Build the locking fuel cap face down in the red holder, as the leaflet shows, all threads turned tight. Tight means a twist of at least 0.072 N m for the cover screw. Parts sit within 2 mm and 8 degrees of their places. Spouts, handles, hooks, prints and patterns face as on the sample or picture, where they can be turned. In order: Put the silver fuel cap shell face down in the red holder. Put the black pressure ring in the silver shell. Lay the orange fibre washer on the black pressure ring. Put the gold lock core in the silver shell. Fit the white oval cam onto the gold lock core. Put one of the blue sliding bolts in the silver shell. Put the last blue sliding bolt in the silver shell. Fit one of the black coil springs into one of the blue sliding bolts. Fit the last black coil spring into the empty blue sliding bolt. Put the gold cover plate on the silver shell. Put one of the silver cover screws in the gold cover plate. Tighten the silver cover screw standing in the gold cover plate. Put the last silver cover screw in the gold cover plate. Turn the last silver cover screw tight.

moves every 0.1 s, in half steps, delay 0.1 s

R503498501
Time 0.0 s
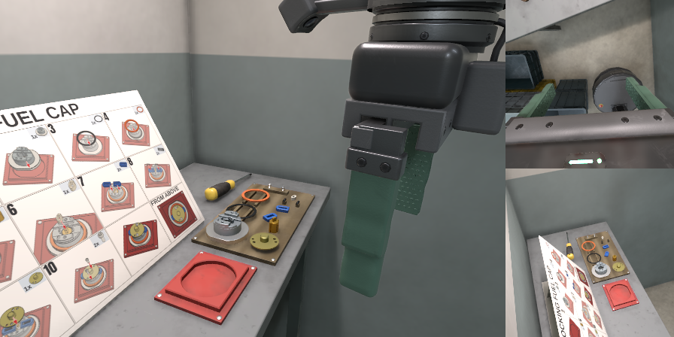C521 R526534299500600500558500581110e611444278

B503500500
B512500500
B525500500
B537500500
B547500499
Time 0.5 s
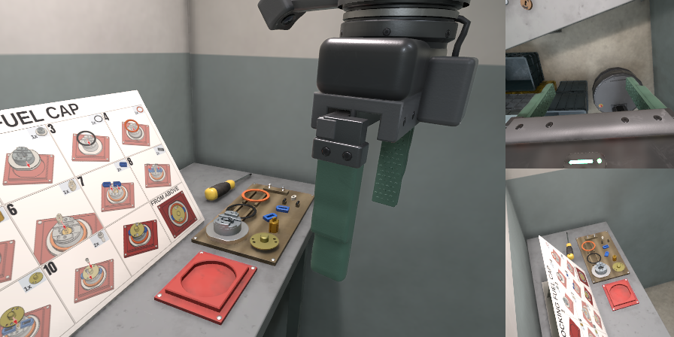C521 R520534303500600500558500581110e606444281

B554500499
B559500500
B562500500
B563500499
B561500499
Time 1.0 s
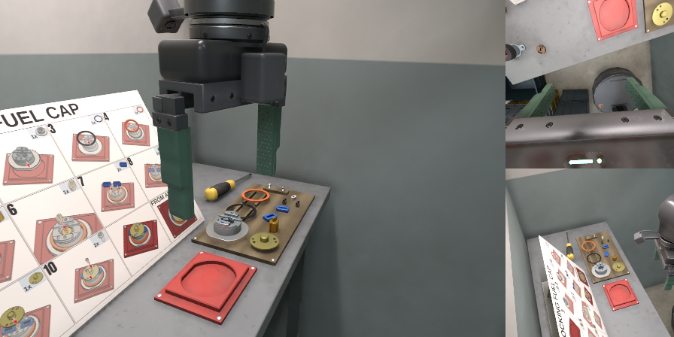C521 R493534321500600500558500581110e581444297

B557500500
B550500500
B541500500
B531500500
B519500500
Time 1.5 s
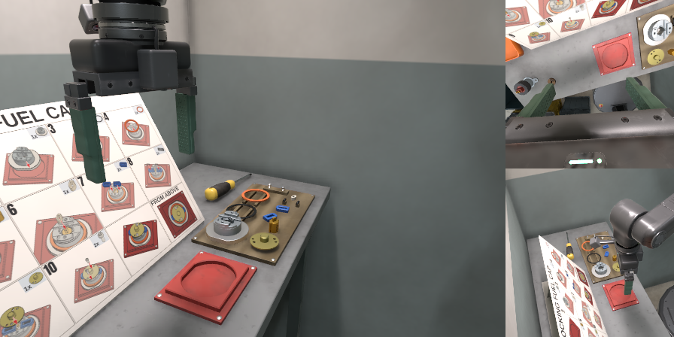C521 R471535335500600500559500581110e556444314

B507500499
hold
hold
hold
hold
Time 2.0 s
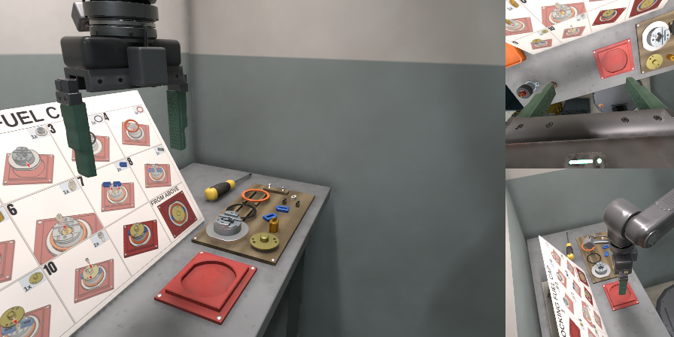C521 R468534338500600500559500581110e552444316

hold
hold
R514498514500498500460
R527500530500496500500
R542500552500494500500
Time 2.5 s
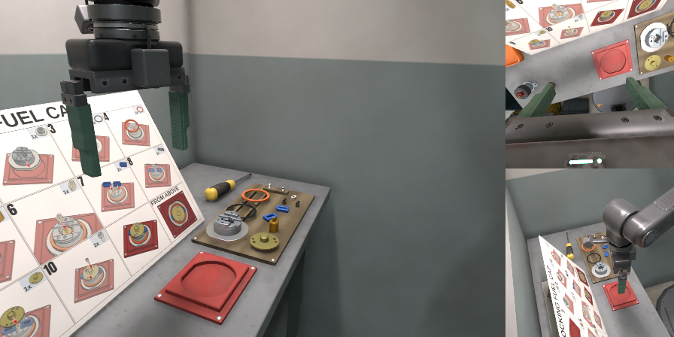C521 R469535340500600500558500582109e552444317

R554502567500490500500
R562504577500490500500
R563506579500490500500
R562508577501490502500
R562510577500490500500
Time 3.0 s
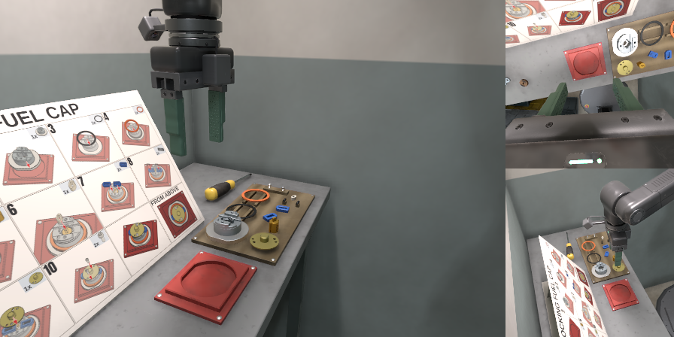C521 R484536360500600500550500586070e560439324

R562512577500490500500
R562516577502490499500
R561518575502490499500
R555518571500490500500
R543514554500492500500
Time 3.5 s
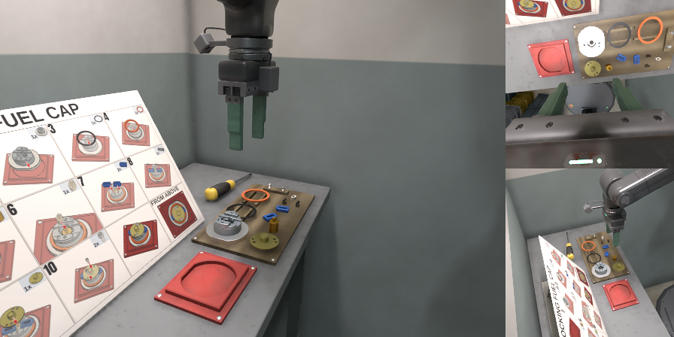C521 R500541381500600500542500591070e566438333

R531510535
R517504515502498499500
hold
hold
hold
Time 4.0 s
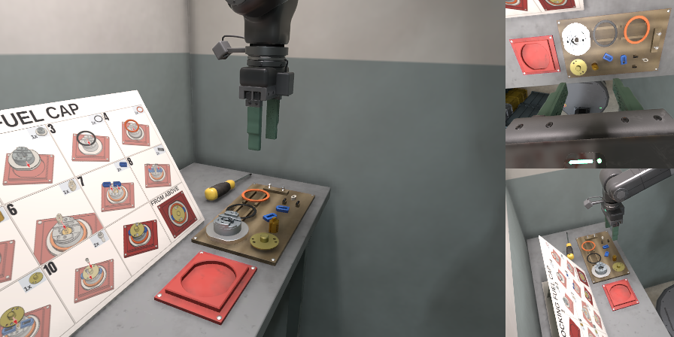C521 R506543388500600500539500592070e568438337

hold
R502498499
R504498499
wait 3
R492510497
R481524496500502500500
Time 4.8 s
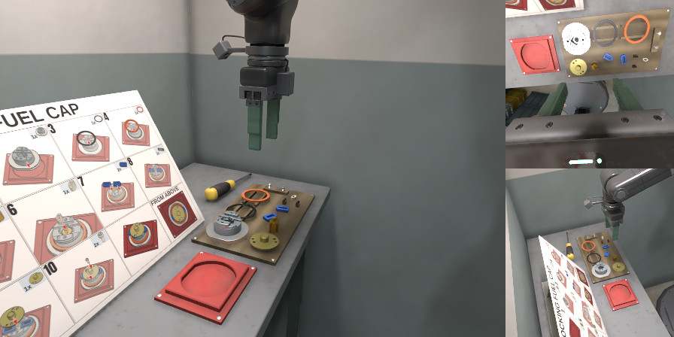C521 R506543388500600500539500592070e568438336

R469544497500506500500
R462560496501508502495
R457572493501508502500
R458576493500510500500
R466576494500510500500
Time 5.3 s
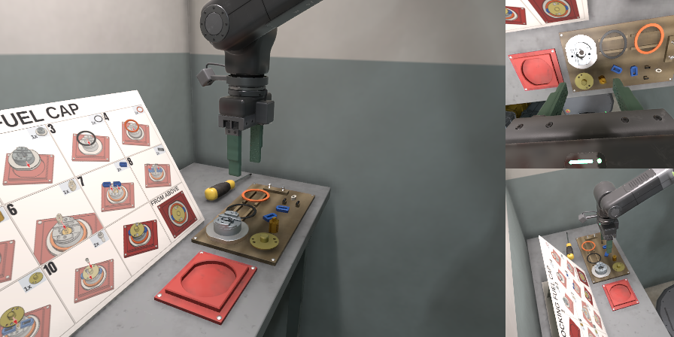C521 R497556387500600500543500590070e557445340

R473572496501508502500
R482556498501506502500
R493536498
R499516498500502500500
hold
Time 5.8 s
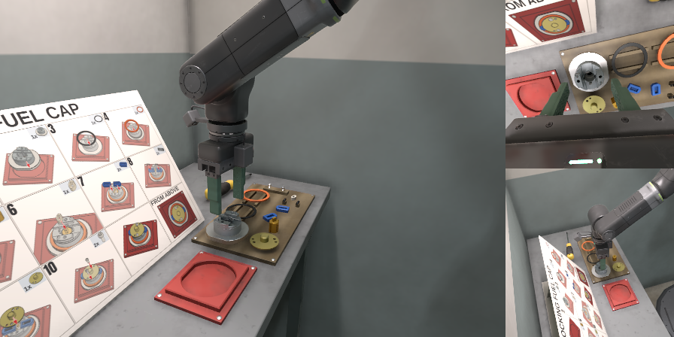C521 R490574386500600500549500587065e546454343

hold
hold
hold
R500512500
R500526500
R502532499
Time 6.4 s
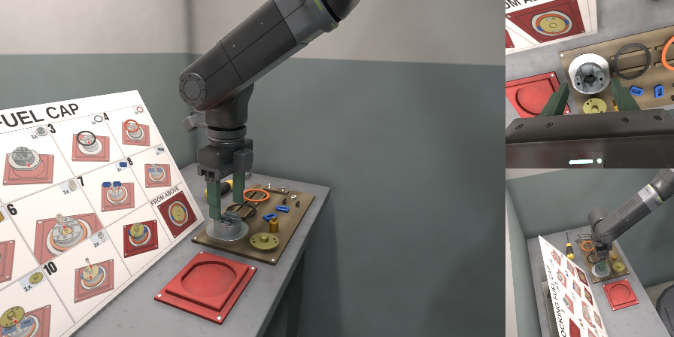C521 R490576386500600500550500587065e545455343

R502530499
R502526499
R502520499
R502510499
hold
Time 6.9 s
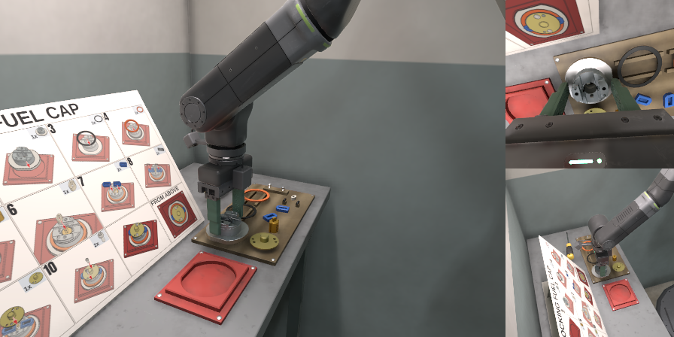C521 R490584386500600500550500587065e541459345

hold
R502498499499500503484
hold
R503500501500500500500
hold
hold
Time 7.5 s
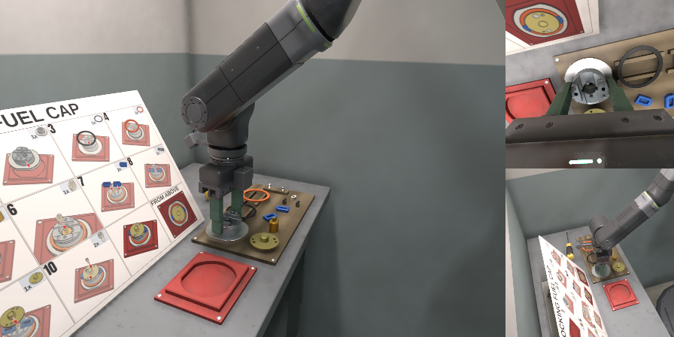C521 R490584386499600500550500587053e541459345

hold
R502500499500500500495
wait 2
R502484499500506500500
R500468496500514500500
R499460481500534500500
R497464465500552500500
R497472454500560500500
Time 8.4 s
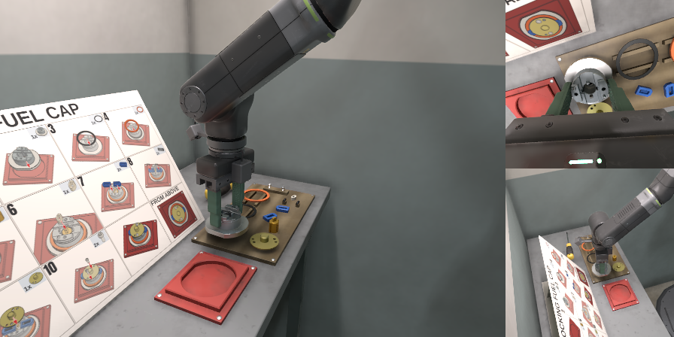C521 R490579384500600500561500579054e543456343

R495482448500560500500
R495490448500560500500
R495494448500560500500
R497496448500562500500
R496498446500562500500
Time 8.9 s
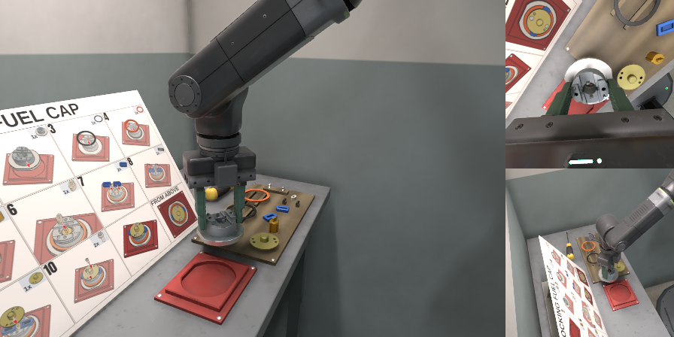C521 R488575370500600500595500533054e545452335

R494500446498560501500
R495502448498560501500
R496508450500562500500
R497514454500560500500
R499520470501546502500
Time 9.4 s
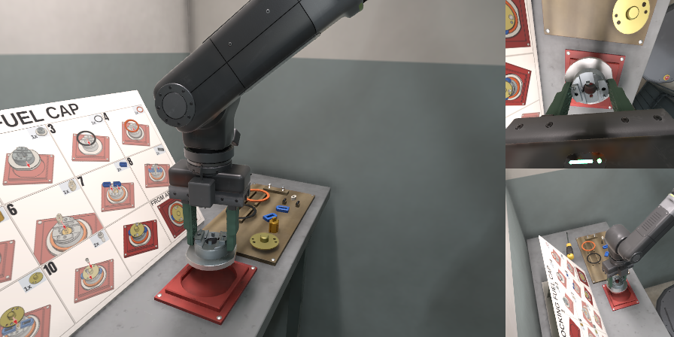C521 R486576356500600500597500474054e544451327

R501522487501532502500
R500512496500518500500
R502502499
hold
hold
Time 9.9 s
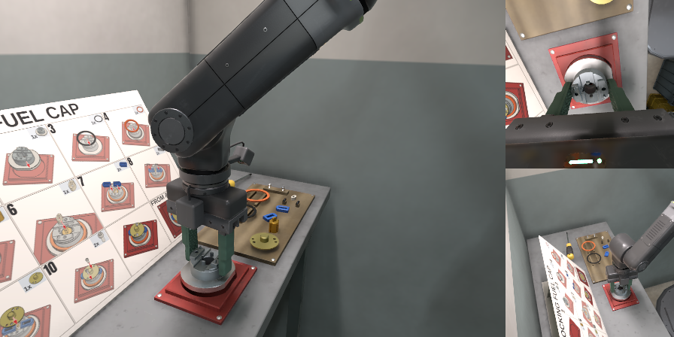C521 R485581351500600500586500450054e541453325

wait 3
R503496501
hold
R503496501
hold
hold
R502500499
R502506499
R502508499
R502508499
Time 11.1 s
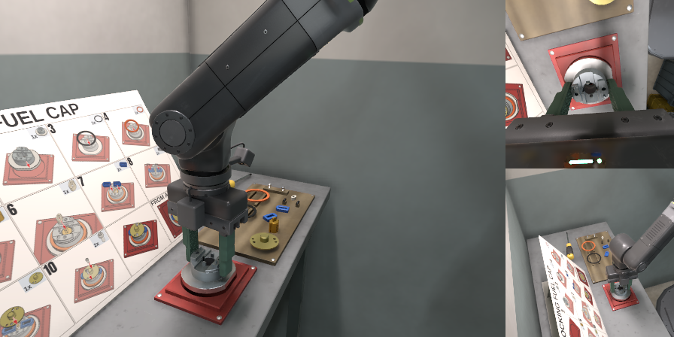C521 R486582352500600500586500450054e541454325

R502506499
R502506499
hold
R503498501
hold
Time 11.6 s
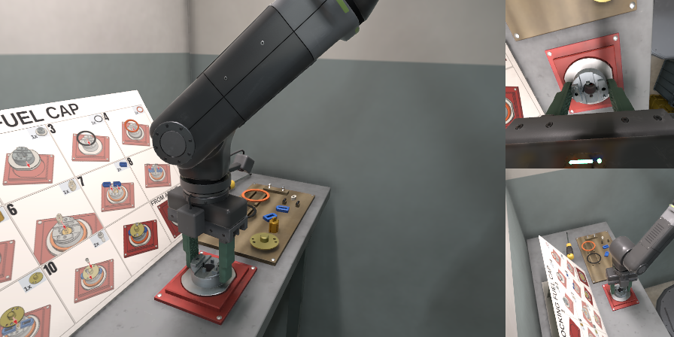C521 R485584352500600500586500450054e540455325

hold
R502500499498500501510
R502500499498500501507
hold
hold
R503496501
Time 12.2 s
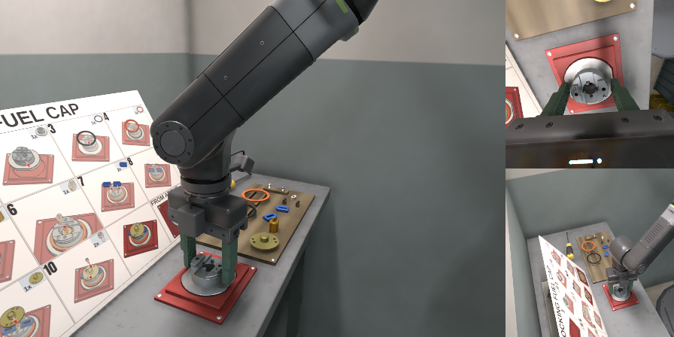C521 R485584351500600500586500450064e540455326

R503482501
R503466501500498500500
R504454511500494500500
R508450527500490500500
R514462557501484502500
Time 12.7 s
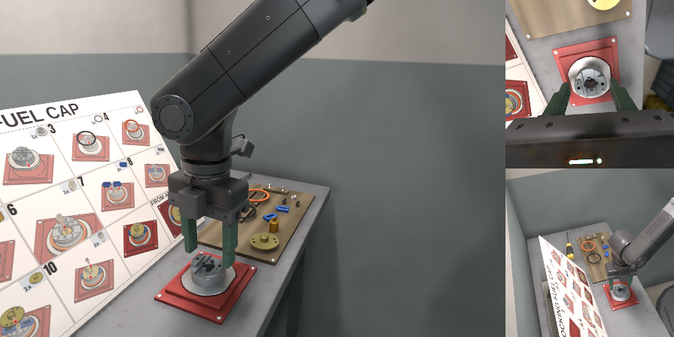C521 R486577353500600500588500453061e543452326

R517480583500478500516
R519492593500476500500
R519498593500476500500
R521498593502478499500
R519498593502478499500
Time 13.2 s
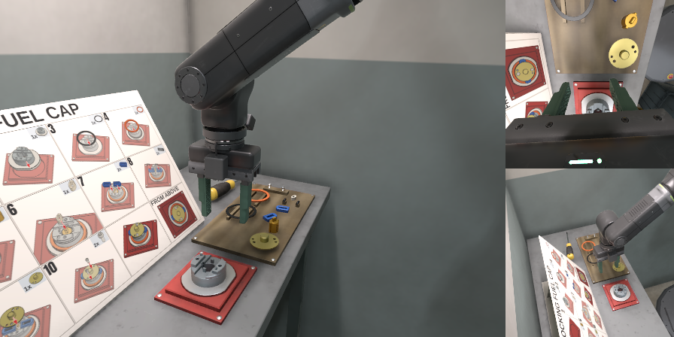C521 R490573376500600499596500472069e547451337

R518502592500476500500
R520510591500478500500
R518522585503478501500
R515532571503480501500
R510536543500484500500
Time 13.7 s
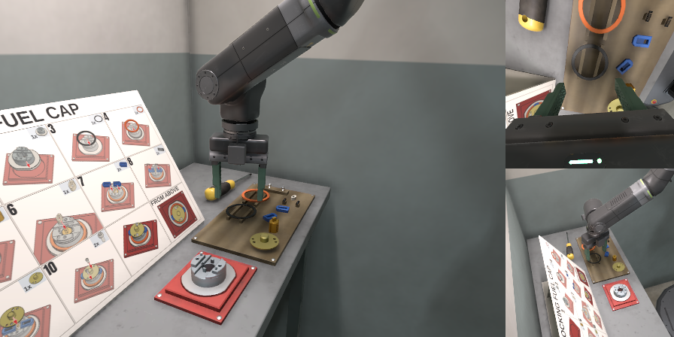C521 R495576399500600500600500491077e547457351

R505532517500490500500
R501518502
hold
hold
hold
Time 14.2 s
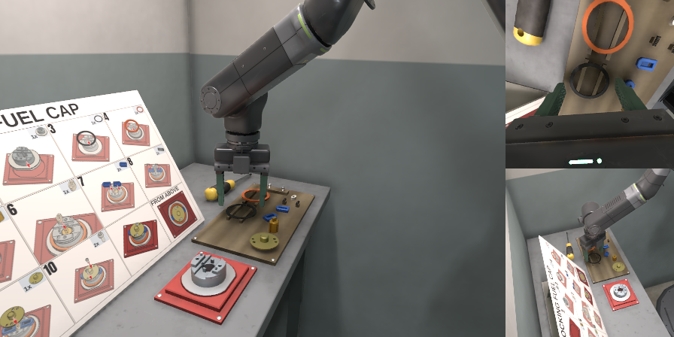C521 R496582405500600500600500500077e544462356

hold
hold
hold
R499498498
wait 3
R504510499
R504520499
R502520499
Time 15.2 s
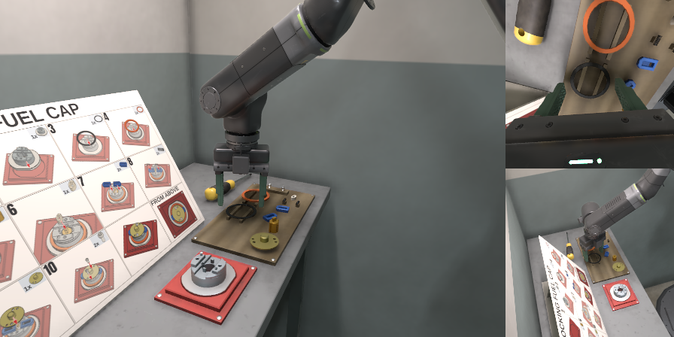C521 R496583405500600500600500499077e544462356

R500514500
hold
hold
R501498497500500500487
hold
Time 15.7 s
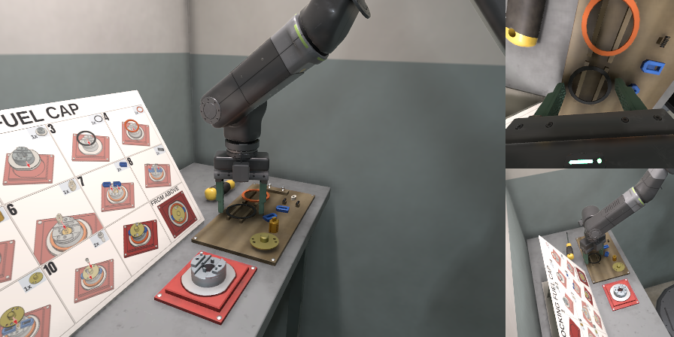C521 R496587405500600500600500499077e543464357

hold
hold
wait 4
R501482497
R501464491
R496448467
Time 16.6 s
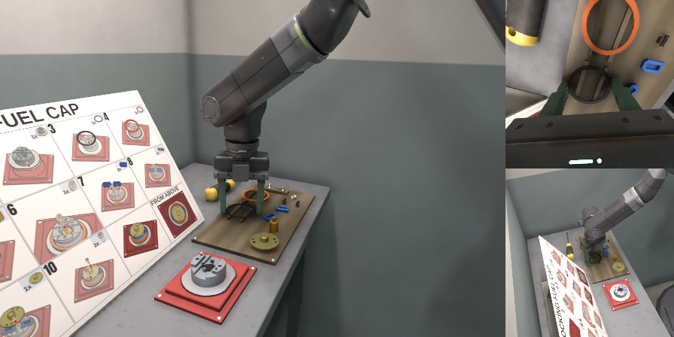C521 R496585405500600500600500499067e543463356

R490444442
R488456419
R485474405
R483490401
R483496401
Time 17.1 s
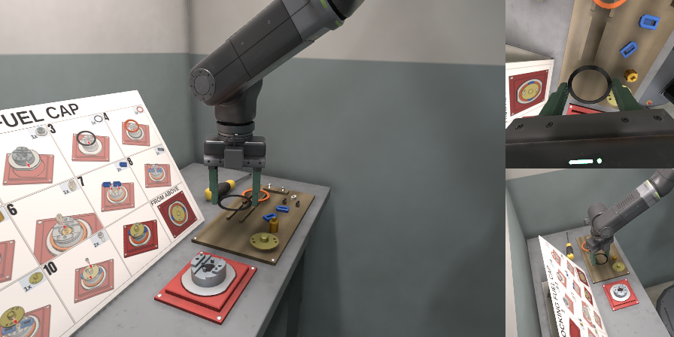C521 R493574388500600500600500499067e547454344

R483498401
R483500401
R482504404
R485508411
R491514437
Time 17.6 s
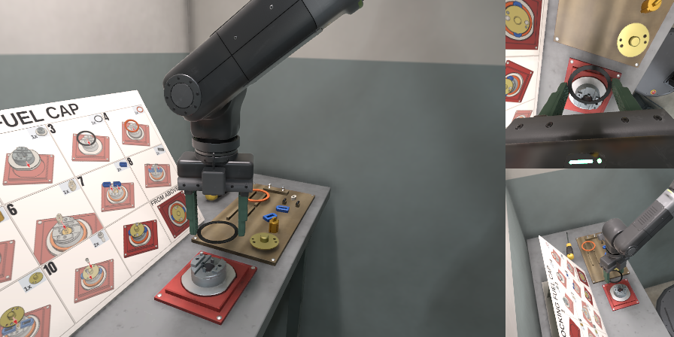C521 R487574361500600500600500499067e545450329

R495518465
R499514487
hold
hold
hold
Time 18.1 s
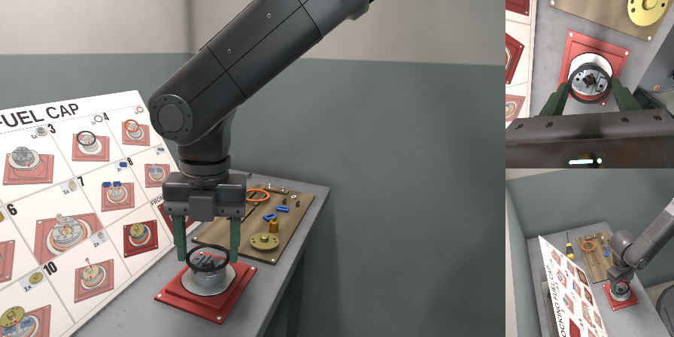C521 R485578351500600500600500499067e543451325

hold
hold
R503498501
hold
R503498501
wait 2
R501506502
R501512502
R501512502
R502508499
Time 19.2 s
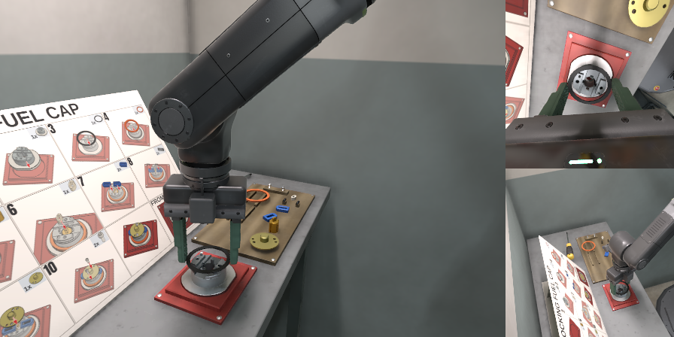C521 R485579352500600500600500499067e542452325

R502512499
R502518499
R503522501
R503520501
R503514501
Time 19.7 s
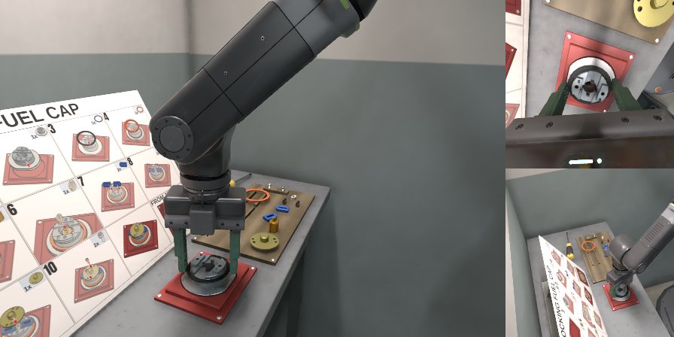C521 R485584352500600500600500499067e540455326

R502510499
hold
R502502499
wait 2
R502502499500500500510
R502502499500500500505
hold
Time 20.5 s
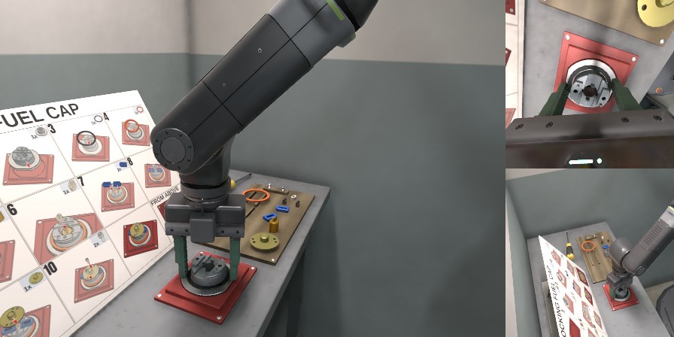C521 R485586352500600500600500499067e538456326

hold
R504494500
R504478500
R503456501
R503442503
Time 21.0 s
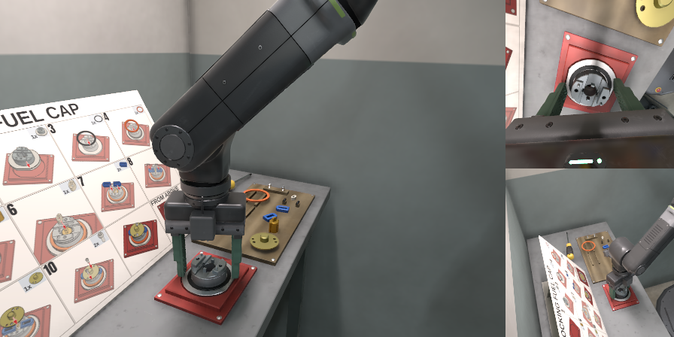C521 R485584352500600500600500499072e540455326

R508446525
R516464563
R523482587
R526490595
R526494593501500502504
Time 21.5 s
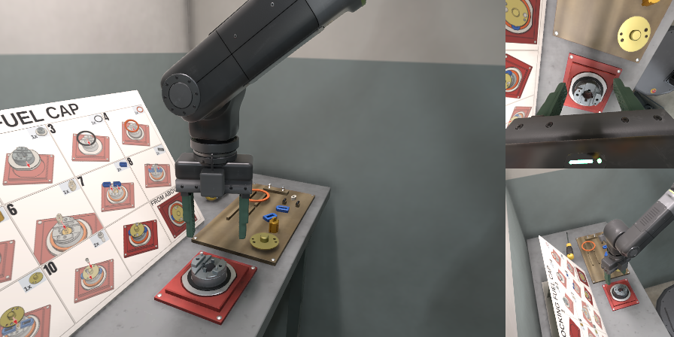C521 R488573363500600500600500499072e546450331

R526498593
R526500593
R526500595
R526498593
R526498593502498499500
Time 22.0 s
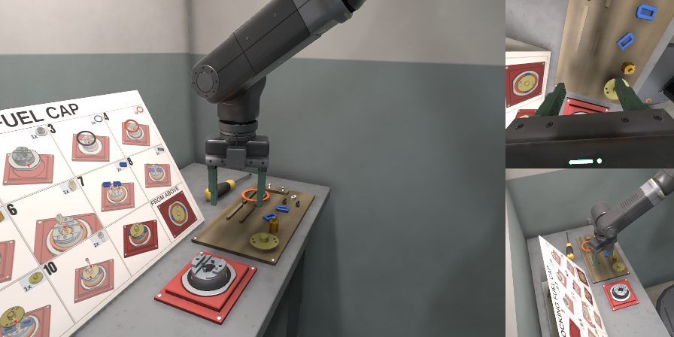C521 R495573390499600500600501499076e548453345

R526500593
R524504594
R522512590
R522524584
R518532562
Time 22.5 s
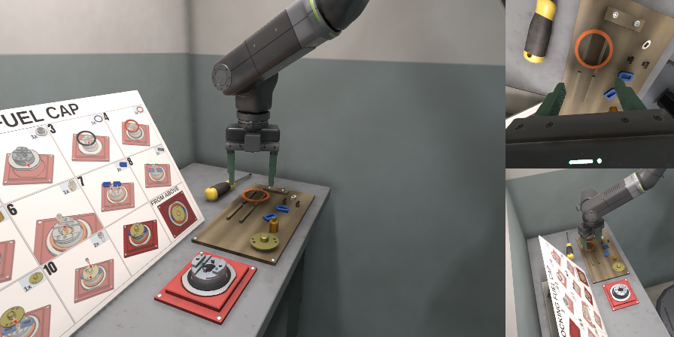C521 R501574416500600500600500500076e550459360

R510534532
R504526509
hold
R501500497
hold
